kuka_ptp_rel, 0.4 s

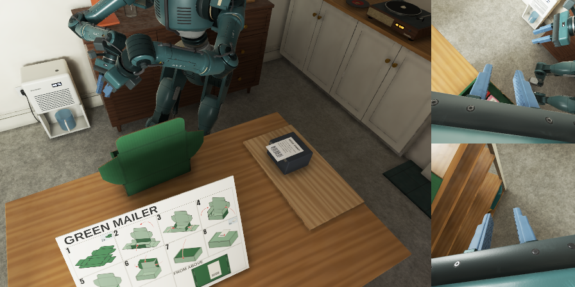R joints 54 37 -71 124 26 -91 73, 462 -107 950, 62 3 -79, 3 -100 -1, 34. L joints 82 25 -46 58 96 -99 -53, 593 131 1157, 1 -64 -76, -100 -4 2, 36. Torso joints 436. Base. Camera 1051 728 1688, -59 -32 -74, -51 86 4

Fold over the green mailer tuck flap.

R: PTP_REL {A1 -0.01, A2 0.01, A3 0.01, A4 -0.05, A5 0.02, A6 0.06, A7 -0.03}
L: PTP_REL {A1 0.03, A2 -0.06, A3 -0.03, A4 -0.13, A5 -0.02, A6 0.00, A7 -0.06}
SET_base({forward 35.8, left -56.4, turn_left 9.87})
